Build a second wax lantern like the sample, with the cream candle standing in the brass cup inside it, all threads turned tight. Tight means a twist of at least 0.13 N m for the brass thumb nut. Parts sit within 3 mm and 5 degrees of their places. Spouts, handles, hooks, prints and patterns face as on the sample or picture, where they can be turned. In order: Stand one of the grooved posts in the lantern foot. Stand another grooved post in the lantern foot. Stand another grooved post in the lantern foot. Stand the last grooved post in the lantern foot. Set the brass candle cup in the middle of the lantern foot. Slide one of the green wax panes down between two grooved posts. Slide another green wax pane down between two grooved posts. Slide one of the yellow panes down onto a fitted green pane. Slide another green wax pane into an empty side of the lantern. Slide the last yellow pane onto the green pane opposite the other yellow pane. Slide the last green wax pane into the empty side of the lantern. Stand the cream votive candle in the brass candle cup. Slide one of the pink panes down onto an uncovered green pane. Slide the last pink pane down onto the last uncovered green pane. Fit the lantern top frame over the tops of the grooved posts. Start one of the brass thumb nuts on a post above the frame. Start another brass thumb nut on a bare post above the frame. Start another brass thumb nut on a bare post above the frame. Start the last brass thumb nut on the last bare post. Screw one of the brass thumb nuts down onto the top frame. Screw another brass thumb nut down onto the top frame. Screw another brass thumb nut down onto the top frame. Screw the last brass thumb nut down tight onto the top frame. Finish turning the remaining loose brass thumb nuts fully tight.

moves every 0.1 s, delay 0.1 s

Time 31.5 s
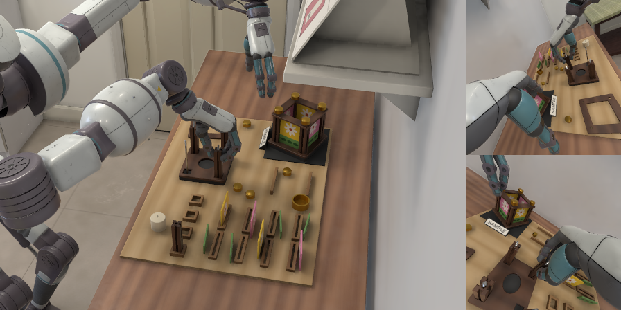C538 R494753570503600502598497482015t521539653i534575655m509575654e403702476 L520736636500600499472501596119t521514652i530370654m506370654e431704732

Ri500501500
Rt500499500i500501500m500501500
Rt500497500i500503500m500503500
Rt500494500i500507500m500507500
hold
Rt500498500i500503500m500503500
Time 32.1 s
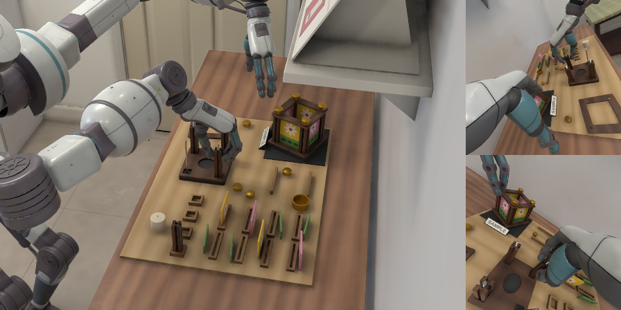C538 R494753570503600502598498482023t521536653i534579655m509580655e403702476 L520736636500600499472501596119t521514652i530370654m506370654e431704732

hold
hold
R500490500
R499480498t501499500i500501500
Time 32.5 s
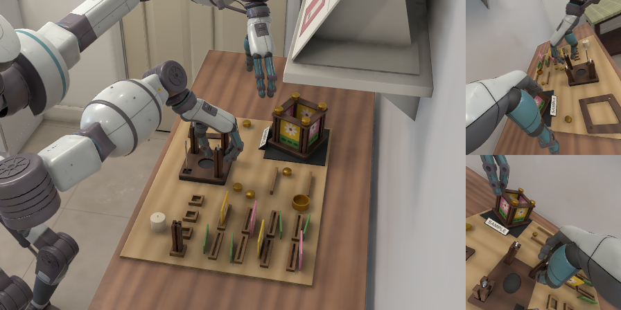C538 R494753570503600502598498482029t521534653i534582655m509583655e403702476 L520736636500600499472501596119t521514652i530370654m506370654e431704732

R496475489t501498500i500502500m500501500
R492479477e484491484
R487488462500500501500t500499500e476495474
R483498452m500501500e470503466
